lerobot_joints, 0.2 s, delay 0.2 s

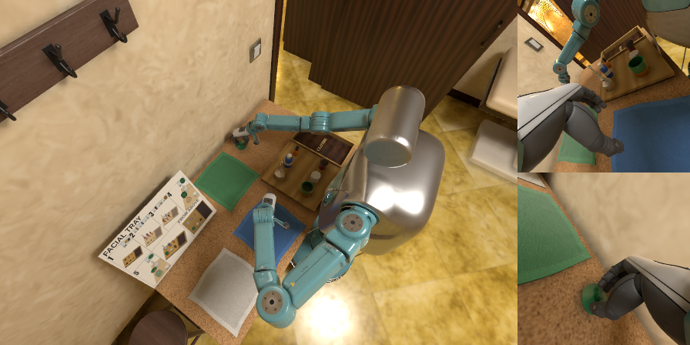R joints 56 -1 -33 34 21 -44 6, 656 -103 31, 0 0 -100, 97 25 0, 32, tips 15 23 124, 21 70 125, 4 70 125. L joints 77 75 -96 133 79 -40 -14, 330 200 163, 1 0 -100, -35 94 0, 70, tips 15 -4 125, 21 -89 126, 4 -90 125. Torso joints 367. Base. Camera 198 559 1223, 21 -41 -89, -88 -48 1
{"right_j1.pos": 55.7, "right_j2.pos": -0.9, "right_j3.pos": -33.0, "right_j4.pos": 34.0, "right_j5.pos": 21.4, "right_j6.pos": -44.3, "right_j7.pos": 5.7, "right_grip.pos": 33, "right_thumb_x.pos": 15.3, "right_thumb_y.pos": 23.4, "right_thumb_z.pos": 124.0, "right_index_x.pos": 21.1, "right_index_y.pos": 70.3, "right_index_z.pos": 125.3, "right_middle_x.pos": 4.5, "right_middle_y.pos": 69.9, "right_middle_z.pos": 124.9, "left_j1.pos": 77.4, "left_j2.pos": 74.7, "left_j3.pos": -96.2, "left_j4.pos": 132.8, "left_j5.pos": 78.9, "left_j6.pos": -40.1, "left_j7.pos": -13.7, "left_grip.pos": 73, "left_thumb_x.pos": 15.0, "left_thumb_y.pos": -4.3, "left_thumb_z.pos": 124.5, "left_index_x.pos": 21.2, "left_index_y.pos": -89.5, "left_index_z.pos": 125.6, "left_middle_x.pos": 4.3, "left_middle_y.pos": -89.8, "left_middle_z.pos": 125.4, "t1.pos": 367.1, "forward.pos": 0.0, "left.pos": 0.0, "turn_left.pos": 0.0}

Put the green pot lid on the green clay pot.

{"right_j1.pos": 55.6, "right_j2.pos": -0.9, "right_j3.pos": -33.0, "right_j4.pos": 34.0, "right_j5.pos": 21.4, "right_j6.pos": -44.3, "right_j7.pos": 5.7, "right_grip.pos": 23, "right_thumb_x.pos": 15.3, "right_thumb_y.pos": 27.4, "right_thumb_z.pos": 124.0, "right_index_x.pos": 21.1, "right_index_y.pos": 62.9, "right_index_z.pos": 125.4, "right_middle_x.pos": 4.5, "right_middle_y.pos": 64.3, "right_middle_z.pos": 124.9, "left_j1.pos": 77.4, "left_j2.pos": 74.7, "left_j3.pos": -96.2, "left_j4.pos": 132.8, "left_j5.pos": 78.9, "left_j6.pos": -40.1, "left_j7.pos": -13.7, "left_grip.pos": 73, "left_thumb_x.pos": 15.1, "left_thumb_y.pos": -4.6, "left_thumb_z.pos": 124.5, "left_index_x.pos": 21.1, "left_index_y.pos": -89.8, "left_index_z.pos": 125.6, "left_middle_x.pos": 4.3, "left_middle_y.pos": -90.2, "left_middle_z.pos": 125.5, "t1.pos": 367.1, "forward.pos": 0.0, "left.pos": 0.0, "turn_left.pos": 0.0}
